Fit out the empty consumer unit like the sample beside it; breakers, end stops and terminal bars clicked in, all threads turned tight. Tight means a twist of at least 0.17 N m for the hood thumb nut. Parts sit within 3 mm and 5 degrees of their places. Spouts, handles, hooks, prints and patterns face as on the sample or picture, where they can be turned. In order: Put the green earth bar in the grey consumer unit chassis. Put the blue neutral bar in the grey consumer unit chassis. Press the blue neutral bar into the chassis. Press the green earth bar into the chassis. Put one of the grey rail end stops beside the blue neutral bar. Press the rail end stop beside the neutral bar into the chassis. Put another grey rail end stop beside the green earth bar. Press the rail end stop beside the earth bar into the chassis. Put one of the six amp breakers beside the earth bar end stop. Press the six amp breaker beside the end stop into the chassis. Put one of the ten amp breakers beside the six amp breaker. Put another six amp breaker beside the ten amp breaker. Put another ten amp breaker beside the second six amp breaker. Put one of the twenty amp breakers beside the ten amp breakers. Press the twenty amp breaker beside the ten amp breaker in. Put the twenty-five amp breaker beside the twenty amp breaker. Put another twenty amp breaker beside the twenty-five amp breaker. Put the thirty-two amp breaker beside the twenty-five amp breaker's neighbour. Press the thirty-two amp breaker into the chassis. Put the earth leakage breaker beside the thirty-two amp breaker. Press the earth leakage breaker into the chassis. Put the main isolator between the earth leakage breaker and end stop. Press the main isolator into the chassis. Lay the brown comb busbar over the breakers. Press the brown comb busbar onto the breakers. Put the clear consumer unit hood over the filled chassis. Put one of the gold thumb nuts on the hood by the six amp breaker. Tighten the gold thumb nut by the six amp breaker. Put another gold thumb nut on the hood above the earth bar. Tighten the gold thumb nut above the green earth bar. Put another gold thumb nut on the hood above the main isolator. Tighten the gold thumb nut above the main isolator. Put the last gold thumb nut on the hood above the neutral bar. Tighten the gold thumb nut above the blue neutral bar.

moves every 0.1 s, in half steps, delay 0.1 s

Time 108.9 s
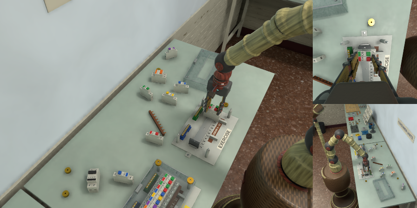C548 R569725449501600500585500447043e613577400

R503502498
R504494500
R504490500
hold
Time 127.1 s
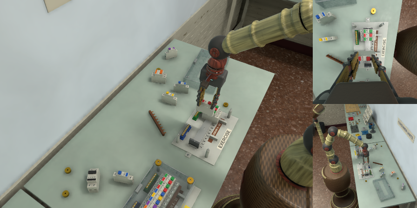C548 R558700436499600500586500448043e623569384

R527554514
R514560508
R506552506
R506536503501500502500
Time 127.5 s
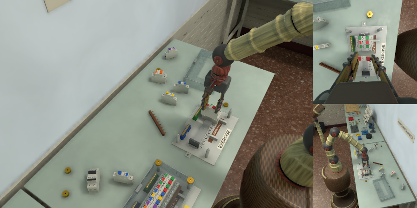C548 R563712439501600500585499447043e621571388

R505518501
R503506498
hold
hold
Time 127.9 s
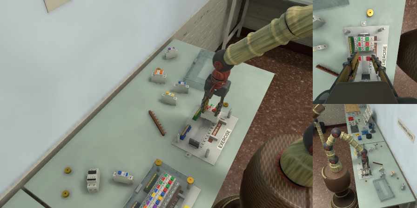C548 R563716439500600500585500447043e618573390

R500496500
hold
hold
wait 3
R502508503
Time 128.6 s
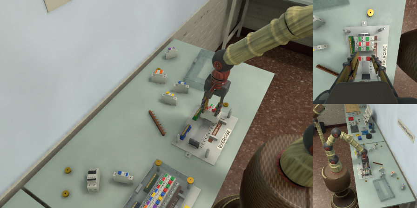C548 R563716439500600500585500447043e618573390

R502518508
R504522507
R505520504
R505516501
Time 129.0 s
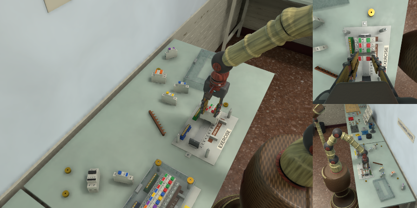C548 R563720441500600500585500447043e616574392

R506514499
R506516499500502500500
R504518500
R502522499
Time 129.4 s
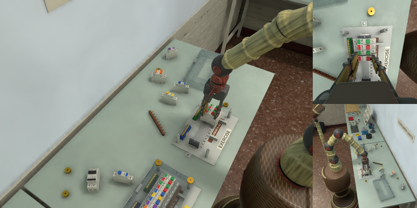C548 R564724441500600500585500447043e614575394

R502528499
R502538499
R502548499
R502548499
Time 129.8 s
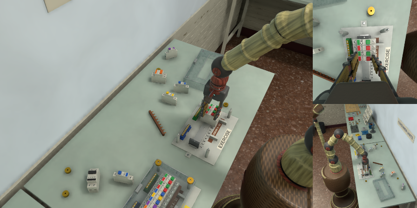C548 R564725441500600500584500446043e612576396

R502544499
R502530499
R502512499
R502502499
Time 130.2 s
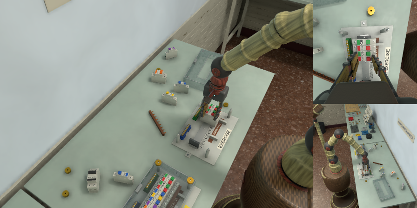C548 R564725441501600500584499446043e612577396

R502494499
R502492499
hold
hold
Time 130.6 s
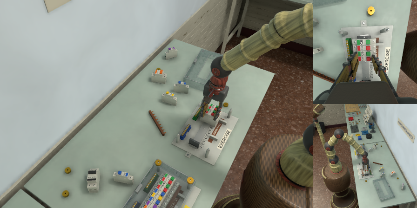C548 R564725441501600500584499446043e613576395

hold
hold
R502494499501500502515
R502496499
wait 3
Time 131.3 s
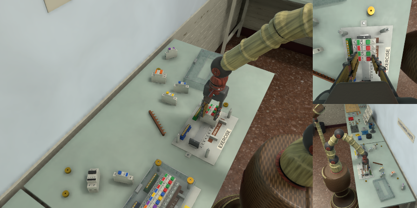C548 R564725441501600500584499446043e613576395

hold
hold
hold
hold
R502480499
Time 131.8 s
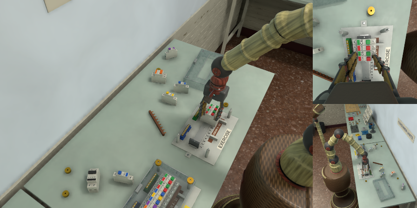C548 R564725441500600500584500446058e613576395

R500458500500500500504
R494436513
R486430531500496500500
R468450565500486500500
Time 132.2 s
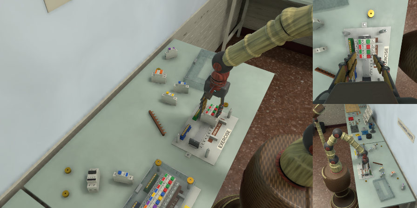C548 R563718442500600500584500447058e617573392

R452478593499478498500
R441496613499474498500
R439498618500474500500
R441496617503474501500
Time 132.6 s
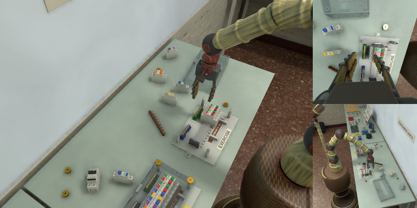C548 R554711460501600499591499459058e610577402

R445496613503474501500
R448498602503474501500
R454504589504476502500
R466516566504484502500
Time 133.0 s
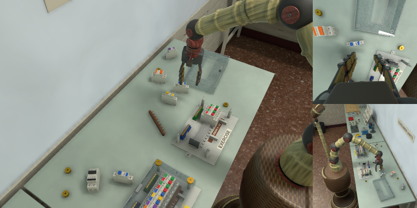C548 R541711485501600499597499477062e599586418

R478526543
R489524518
R498516504
R501504497
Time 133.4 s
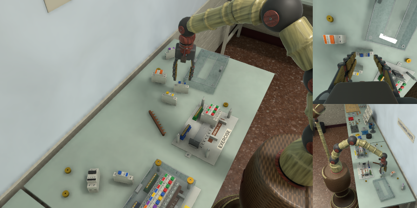C548 R536716496500600499599499484062e594593426

hold
hold
R501498497500500500500
R501500497
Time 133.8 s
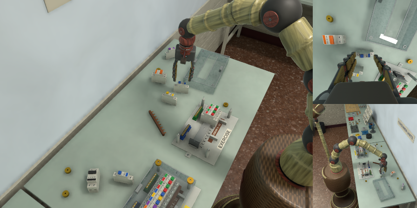C548 R536717496500600500599500484062e594594426

R501508497
R501518497
R502528496
R501532497500500500471
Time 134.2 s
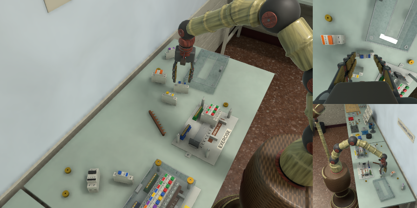C548 R536720496500600500599500484062e593595427

R501528497
R501520497
R502508496
hold
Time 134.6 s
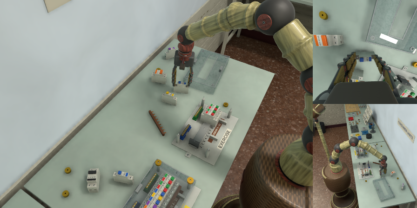C548 R535726496500600500599500484062e591598429

hold
hold
hold
hold
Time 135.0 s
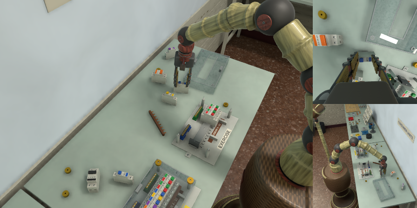C548 R536727496500600500599500484043e591598429

hold
hold
hold
hold
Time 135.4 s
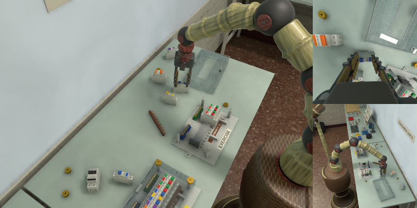C548 R536727496500600500599500484043e591598429

R502478496
R502456496
R501422497
R501400495
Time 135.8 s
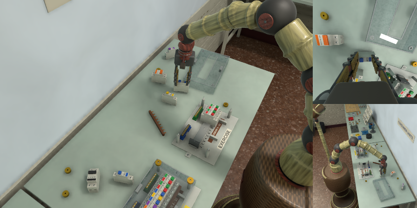C548 R536723496500600500599500484043e592596428

R505390485500498500500
R510402473500492500500
R513434467499468498500
R514468464499444498500
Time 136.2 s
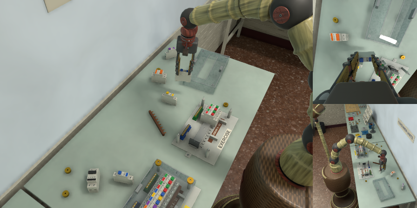C548 R537702493499600501599501487043e598587420

R516492456499430498500
R522496446500424500500
R525494439500424500500
R526494437500424500500
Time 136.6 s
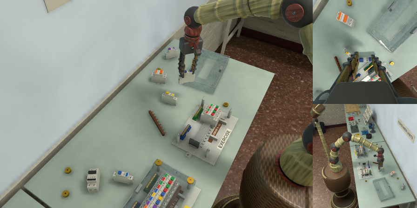C548 R540699484500600500594500535043e602582413

R526496437499424498500
R525496439501424497500
R525498439499424498500
R524498438499424498500
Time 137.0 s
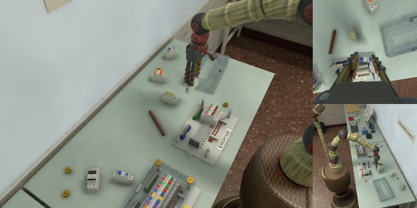C548 R545698471500600501560500580043e608577404

R524496438500424500500
R524496438500424500500
R525496439500424500500
R525496439499424498500
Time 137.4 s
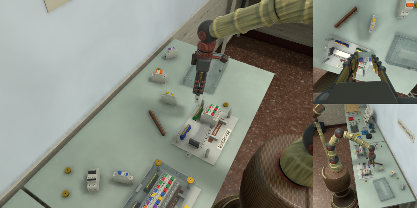C548 R550699458500600500507500600043e614573396

R525496439499424498500
R523498440499424498500
R523498445500424500500
R520500451500426500500
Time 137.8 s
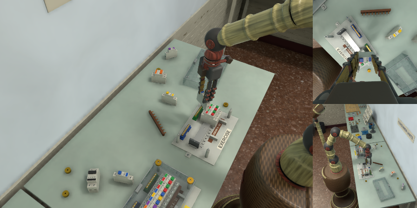C548 R555699445500600500452500588043e620570388

R517506462499436498500
R515514470499450498500
R514534480498472501500
R513552486
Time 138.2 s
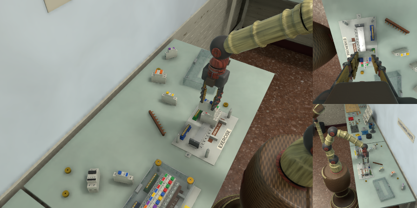C548 R559701436500600500417500556043e624569383

R510560494500500500500
R507556500
R506540503
R505520501
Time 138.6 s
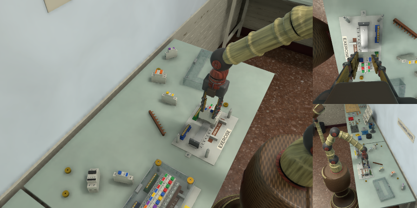C548 R560713435500600500415500553043e619572387

R504504500
hold
hold
hold
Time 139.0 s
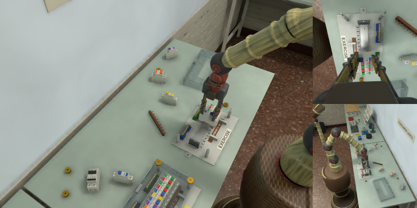C548 R561716435500600500415500553043e618573388

hold
R502498499
R503498501
hold
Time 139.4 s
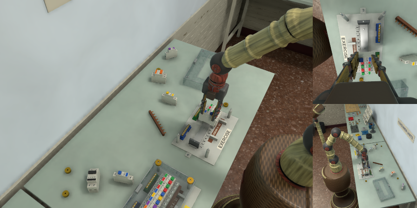C548 R561716435500600500415500553043e618573388

R503498501
hold
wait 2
R506508503
R510518506
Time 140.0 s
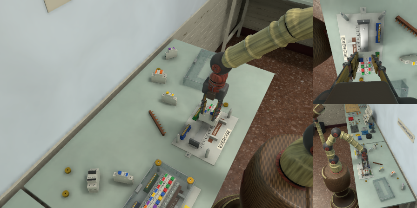C548 R561716436500600500415500553043e618573389

R510522506
R506518503
R504516502
R501514502
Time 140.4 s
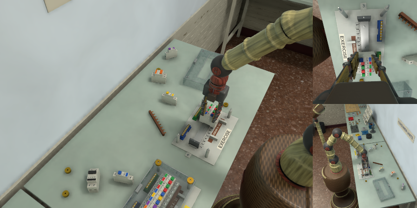C548 R562721437500600500415500553043e616574391

R501516502
R501518502
R502522499
R503528498
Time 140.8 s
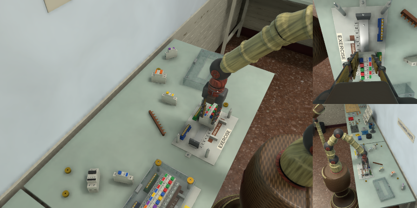C548 R562725437500600500415500553043e613576393

R503540498
R503548498
R503548498
R503546498
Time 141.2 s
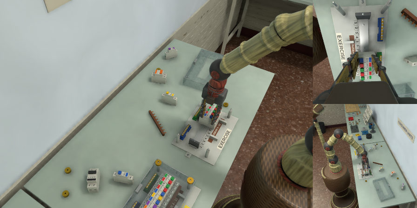C548 R562725437501600500415501553043e612577395

R498500504500500500500
hold
hold
hold
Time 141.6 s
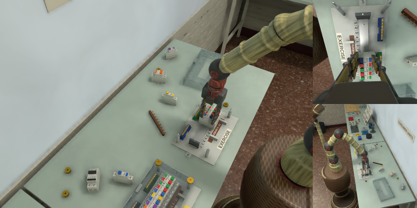C548 R562725438501600500415501553043e613577394

hold
R499498503
hold
R501496502
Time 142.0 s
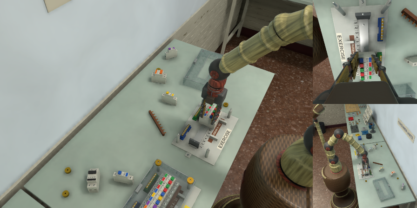C548 R562725438501600500415501553043e612577394

R503496501
hold
R503494501
R503492501
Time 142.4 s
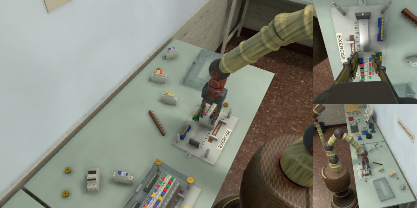C548 R562725437501600500415501553043e613576394

R503490501
hold
hold
R502498499500500500515
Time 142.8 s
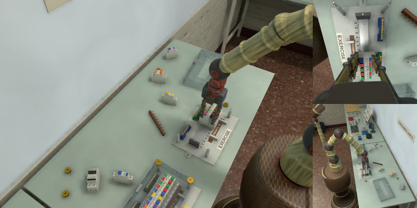C548 R562725438501600500415501553043e613576393

R502502499
hold
hold
hold
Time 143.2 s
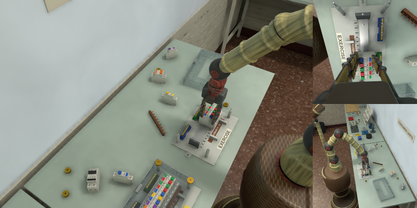C548 R562725438501600500415501553049e613576394

hold
hold
hold
hold
R503506501501500502496
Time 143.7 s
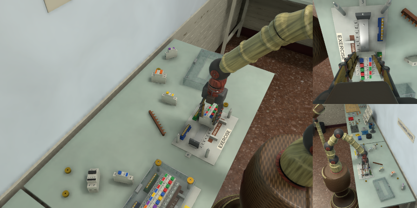C548 R562725438501600500415501553058e613576393

R504514502
R505524501500498500495
R505534501
R505540501501498502500
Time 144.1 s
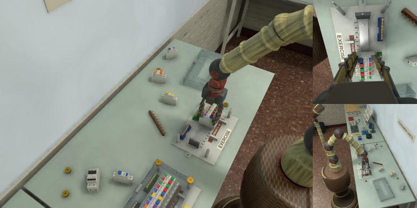C548 R562725438501600500415501553058e612577394

R505544501
hold
R505542501
R505528501
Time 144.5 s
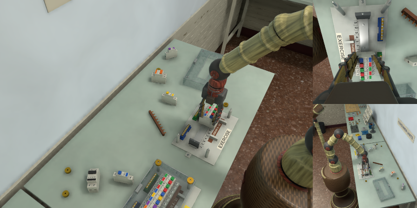C548 R562725438501600500416501553058e612577395

R505514501
R504502502
R504492502
R504486502
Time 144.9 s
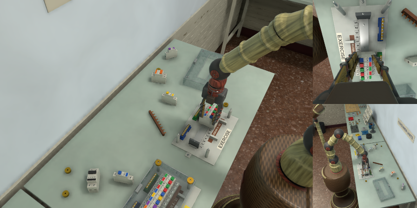C548 R562725438501600499415501553053e613577394

R506484499
R505490497
hold
hold
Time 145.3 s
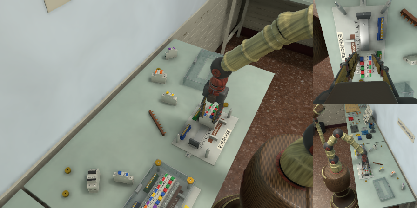C548 R563723438500600500415500553053e615575393

R502482499
R501462502500500500508
R490444510
R475438524
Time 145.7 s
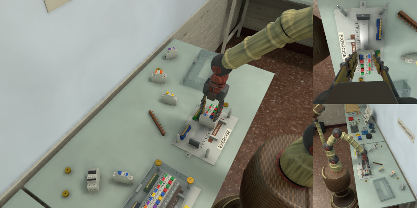C548 R562719438500600500415500553053e616574391

R445454548500496500500
R422480569500492500500
R410498580499492498500
R408498584500492500500
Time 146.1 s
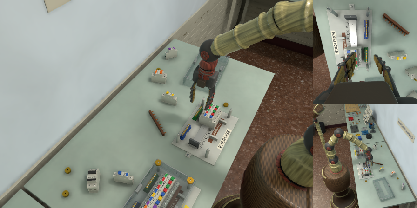C548 R549711450500600500413500550061e612575395

R409496583501492502500
R413496578502492503500
R422500569501492502500
R433504560501492502500
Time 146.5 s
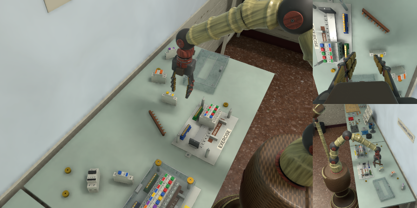C548 R529711467501600499410501544061e597583408

R451518543
R469528527
R487526510
R498514501
